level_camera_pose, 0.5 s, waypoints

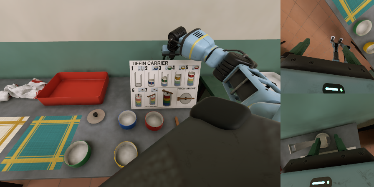R 193 373 713, 0 88 47, 100 -1 2, 46. L -438 314 -39, 0 100 0, 82 0 58, 110. Base. Head -35 45. Camera 573, 0 71 71, 100 0 0
R548593428500588547600499502046 L391579240500600500582500558110 B500500500 E500500

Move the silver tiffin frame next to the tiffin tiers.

R548596429500588547600499502046
